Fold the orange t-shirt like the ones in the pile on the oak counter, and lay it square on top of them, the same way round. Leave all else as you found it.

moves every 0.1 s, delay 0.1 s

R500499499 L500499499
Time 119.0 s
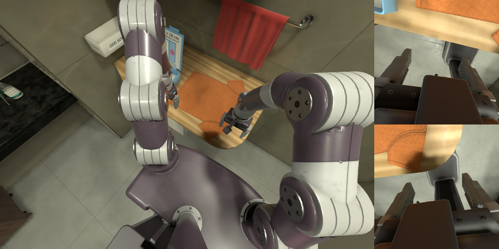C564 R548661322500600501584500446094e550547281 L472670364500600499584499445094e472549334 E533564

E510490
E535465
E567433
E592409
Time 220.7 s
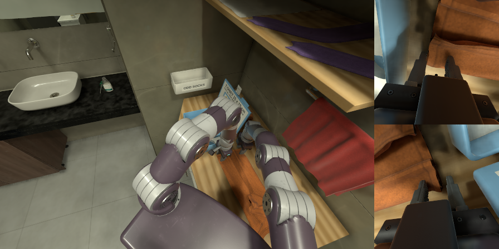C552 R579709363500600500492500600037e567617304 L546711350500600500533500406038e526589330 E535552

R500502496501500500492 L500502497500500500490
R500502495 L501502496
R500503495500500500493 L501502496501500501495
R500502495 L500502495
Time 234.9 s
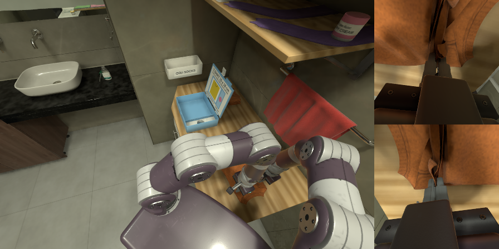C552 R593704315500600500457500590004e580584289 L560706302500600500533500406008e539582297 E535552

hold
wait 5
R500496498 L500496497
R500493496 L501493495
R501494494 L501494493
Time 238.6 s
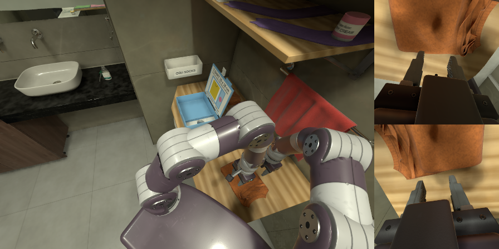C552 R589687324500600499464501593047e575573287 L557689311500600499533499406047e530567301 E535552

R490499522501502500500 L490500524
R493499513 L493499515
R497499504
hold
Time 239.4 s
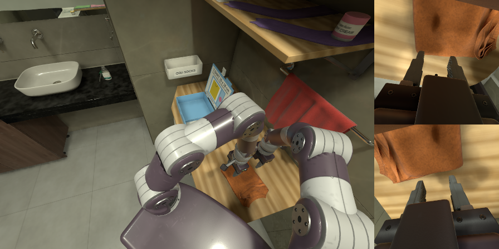C552 R585687333500600500466500594047e572577291 L553689321500600500533500406047e527567308 E535552

R498500502 B523532500
B528540499
B530542499
B528538500
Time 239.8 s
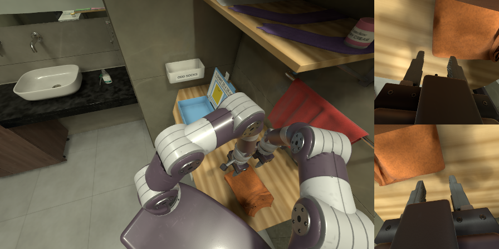C552 R585687334500600500467500594047e571577292 L553689321500600500533500406047e526567309 E535552

B521529500
B511516500
hold
hold
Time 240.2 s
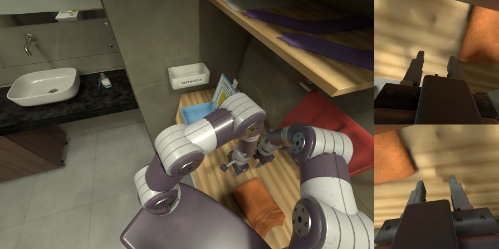C552 R586688331500600499467501594047e573576288 L553689319500600499533499406047e528567304 E535552

hold
hold
hold
hold
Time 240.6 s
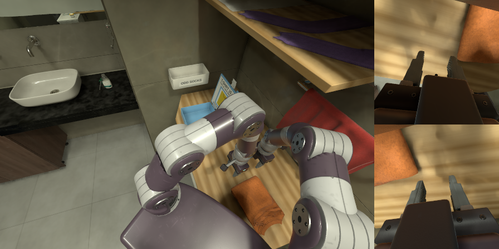C552 R585687334500600500467500594047e572577292 L553689321500600500533500406047e527567308 E535552

hold
hold
hold
hold
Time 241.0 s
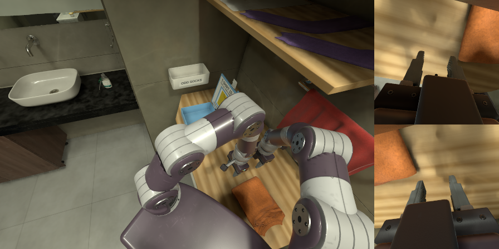C552 R585687333500600500467500594047e572577291 L553689320500600500533500406047e527567307 E535552

R499502500 L499502500
R499509500e500510501 L499509500e501510501
R499517499e500518501 L499517499e501518501
R500523498e501524501 L500523499e501524501
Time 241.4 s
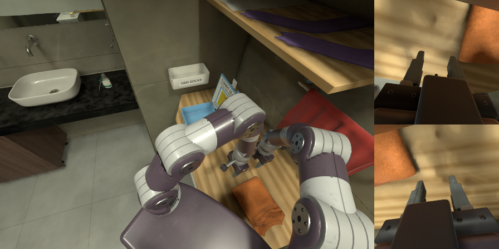C552 R585688333500600500467500594047e572577291 L553689321500600500533500406047e527568308 E535552

R500523499e501524501 L500523499e501524501
R500521499e500523501 L500521499e500522501
R499517500e500520500 L499517500e499519500
R499511499e499515498 L499511500e497514499
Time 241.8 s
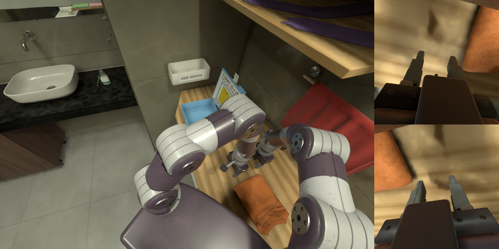C552 R585689333500600500467500594047e572578291 L553690320500600500533500406047e528569308 E535552

hold
hold
hold
hold
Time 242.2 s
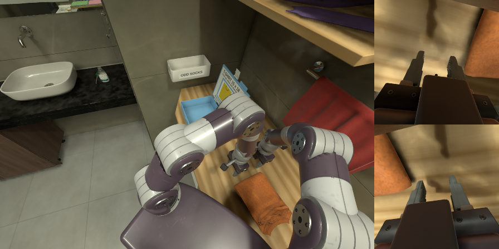C552 R585687333500600500467500594047e572576291 L553688321500600500533500406047e527567307 E535552

hold
R500498498499500500500 L500498496499500500500
R500496495498499499497 L501496493498499499496
R500494492497498498500 L502495491497498498500
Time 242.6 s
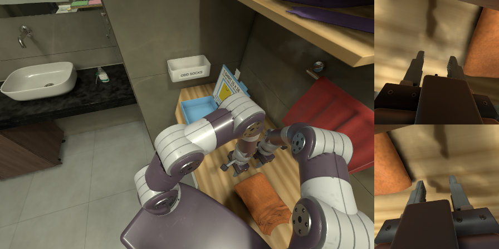C552 R585687333500600499467501594046e572577291 L553688320500600499533499406047e527567307 E535552

R500493490496498498500 L502494489496498498500
R501493490496498498500 L502494488496498498500
R501494489496498498496 L502495487496498498497
R501496489495498498500 L503496487495498498500
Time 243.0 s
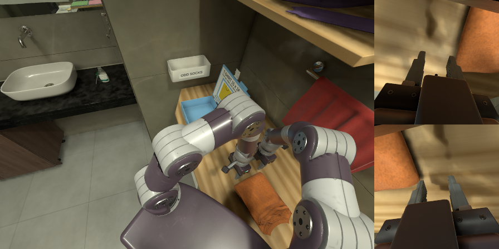C552 R586684329503600494464507593040e571574290 L554686315503600494536493407040e526565306 E535552

R501497489495498499500 L503497487495498498500
R501498488495498498500 L503499486495498498500
R501499487496498498500 L503500484495499498500
R501500486495499498500 L503500483495499498500
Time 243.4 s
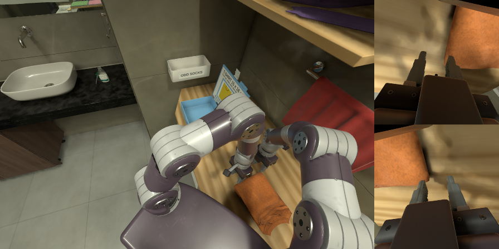C552 R587684324506599487461514591040e570573289 L556685310506599487539485409040e525565305 E535552

R501501485495499498497 L503501482495499498497
R501501486495499498500 L504501484495499498500
R501501488496499498500 L503501486496499498500
R501502491496499498500 L502502490496499498500
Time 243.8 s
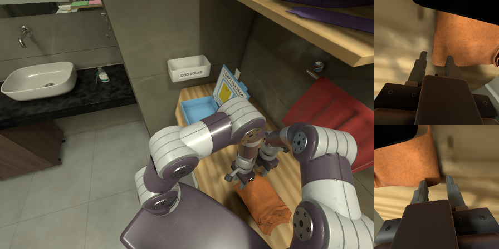C552 R587684319509598480461522589037e570573289 L557686303509598480540478411037e525566303 E535552

R500503494496499499500 L501503493496499498500
R500506496 L500506496
R500509498 L500509498
R500512499 L500512499
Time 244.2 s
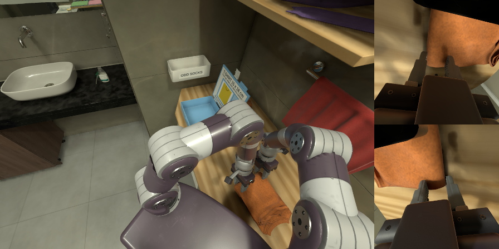C552 R588687316510597476460526588037e570575290 L558688300511597476540474412037e525568303 E535552

R499513499 L500513499
R499512498 L499512499500500500497
R499509498 L499509499
R500505499
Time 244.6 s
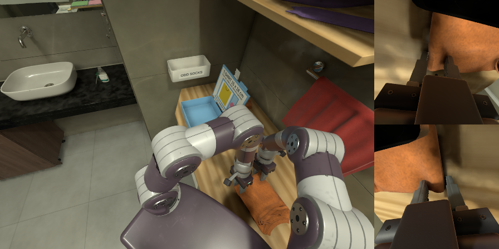C552 R588692316510597476460526588037e571579292 L558694300511597476541474412034e527573303 E535552

hold
hold
hold
L499503499500500500503
hold
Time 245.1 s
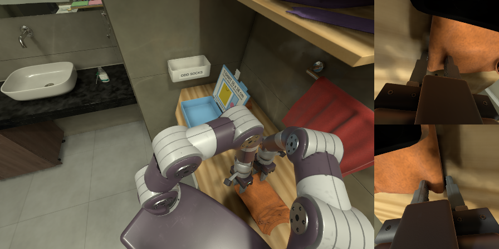C552 R588692316510597477460526588036e571580293 L558694301511597477541474412034e528574304 E535552

L499503500
hold
R500502499500500499494 L499503499500500500495
R500502498 L500503498
R501502497499500500493 L500503497500500500490
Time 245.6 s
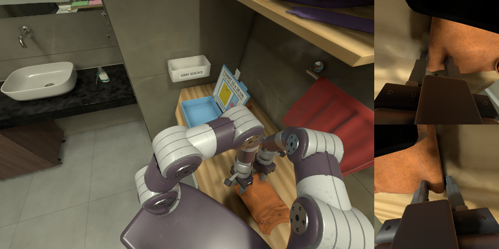C552 R588693317511597477460525588033e571580293 L558694301511597477541475412036e528574304 E535552

R501501496 L502502496
R502501495500500500494 L502501496500501499494
R502501495 L502502495
R502500496500500500495 L501501496500500500493
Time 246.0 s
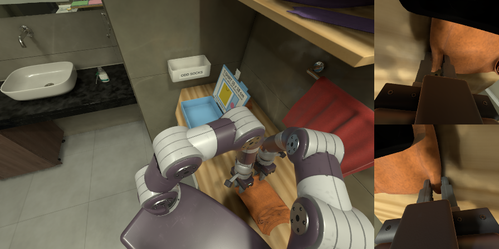C552 R588693315511597477460526588020e571580292 L559694299510597477540475412022e528574303 E535552

R501500496 L501501496
R501501496500500500494 L501502497500500500494
hold
R500501497 L500502498
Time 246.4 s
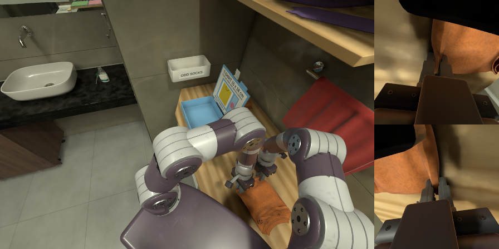C552 R589693314511597477460526588012e572579292 L559694298511597476540474412013e529574302 E535552

R500501498500500500495 L500502498500499500494
R500501498
hold
R500501498500500500495 L499502498500500500495
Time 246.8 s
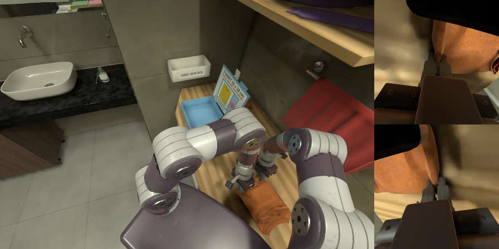C552 R589693314511597476460526588009e572579292 L560694298511597476540474412010e529574302 E535552

R500501499500500500495 L499502498500500500495
R500502499
hold
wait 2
R501496496501499500500 L499497497501499501500
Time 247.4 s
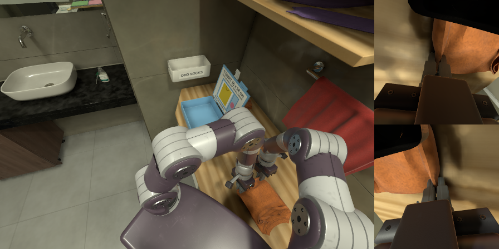C552 R589693314511597476460526588007e572579292 L560694298512596476540473412009e528574302 E535552

R503488493502498501500 L499489495502498502500
R504478490503498501500 L501479492503499502500
R503471489503500501500 L502471491503500502500
R503468490503502502500 L502468491504501502500
